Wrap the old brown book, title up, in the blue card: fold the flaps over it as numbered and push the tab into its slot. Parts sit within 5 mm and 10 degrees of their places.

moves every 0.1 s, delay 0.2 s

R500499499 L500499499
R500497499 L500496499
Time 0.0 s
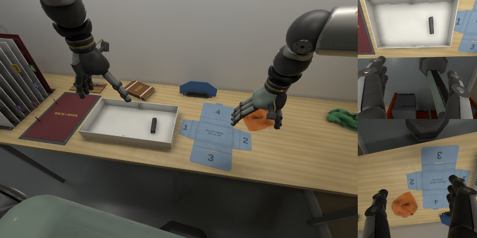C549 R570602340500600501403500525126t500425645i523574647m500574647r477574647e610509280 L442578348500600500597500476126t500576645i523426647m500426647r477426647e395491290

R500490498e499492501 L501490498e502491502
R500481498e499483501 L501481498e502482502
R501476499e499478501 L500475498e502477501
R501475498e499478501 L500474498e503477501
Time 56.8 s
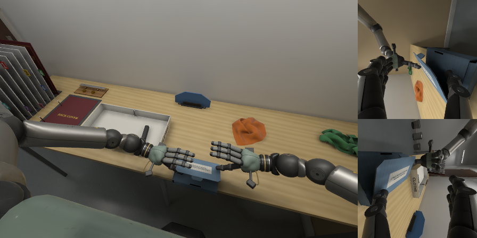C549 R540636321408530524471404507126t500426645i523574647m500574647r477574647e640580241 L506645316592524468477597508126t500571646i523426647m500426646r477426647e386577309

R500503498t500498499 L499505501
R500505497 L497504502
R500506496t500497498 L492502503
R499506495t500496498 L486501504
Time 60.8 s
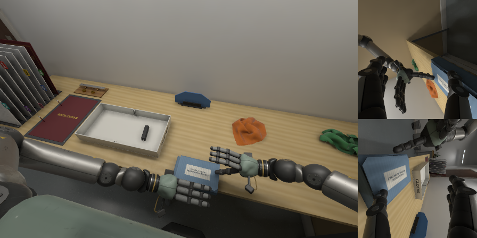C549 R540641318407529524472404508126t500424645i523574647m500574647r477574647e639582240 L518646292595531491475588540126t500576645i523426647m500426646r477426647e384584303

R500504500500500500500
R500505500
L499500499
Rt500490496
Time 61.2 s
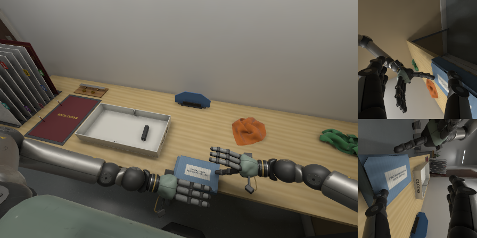C549 R540642318407529524472404508126t500426646i523574647m500574647r477574647e639582240 L518646292595531491475588540126t500576645i523426647m500426646r477426647e384584303

Rt500489495
hold
R499501500t500488494 L500500499
R499489500500500500500t500488494 L503505496500499500500
R500476499500500498500t500488494 L506510494
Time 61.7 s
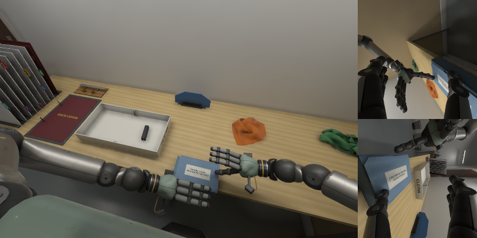C549 R540642318408530524471405508126t500427646i523574647m500574647r477574647e639582241 L518646292595531491475588540126t500576645i523426647m500426646r477426647e384584303

R506467497500501495500t500496498e509477493 L507512497e510509505
R513466494498501491500t500505502 L506511502e510506507
R518473492498501492500t500507504 L504506505
R521478492499501493500t500507503 L502502506
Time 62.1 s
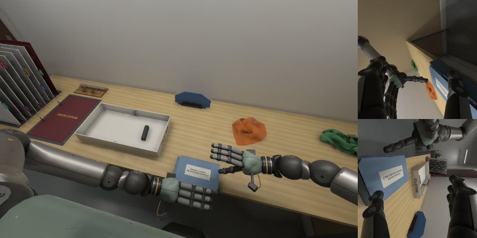C549 R542632317410535524466406509126t500417641i523574647m500574647r477574647e643573236 L520650291595531491475588540126t500576645i523426647m500426646r477426647e388588305

R522481491498501494500 L501500507
R521483492498501495500 L502500508
R513489494 L503500513
R503496498 L504500517
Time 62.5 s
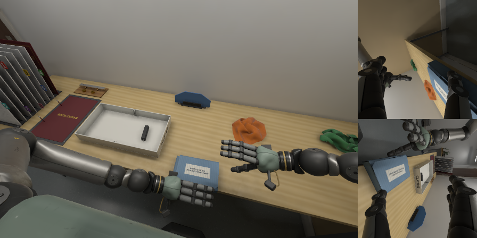C549 R550624314414545525457410512126t500424645i523574647m500574647r477574647e645567231 L521652294595531491475588540126t500576645i523426647m500426646r477426647e389588306

L504499517
L503499514
L502499507
hold
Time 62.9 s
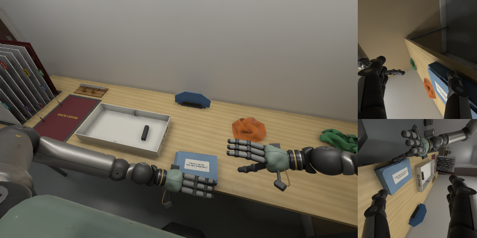C549 R553621313415547525455412513126t500424645i523574647m500574647r477574647e646564228 L523652301595531491475588540126t500576645i523426647m500426646r477426647e391588308

hold
hold
hold
hold
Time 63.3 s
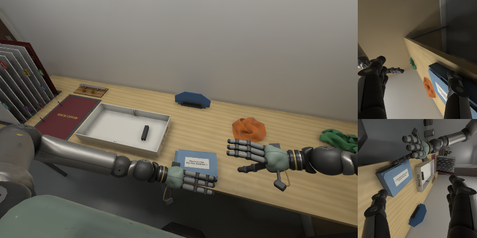C549 R553621313415547525455412513126t500424645i523574647m500574647r477574647e646564228 L524652302595531491475588540126t500576645i523426647m500426646r477426647e391588308

R499499499 L499500499t500500499
L498500499
Lt500500499
L499500499
Lt500501500
hold
L495495496498499501500
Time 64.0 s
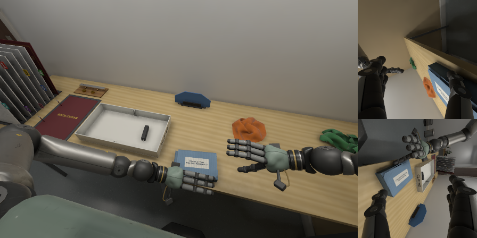C549 R553621313415547525455412513126t500424645i523574647m500574647r477574647e646564228 L523652302595531491475588540126t500575644i523426647m500426646r477426647e391588308

R499499499 L487488491496498502500
L481479493494497506500
L479472501491496511500
L480470508491496512500
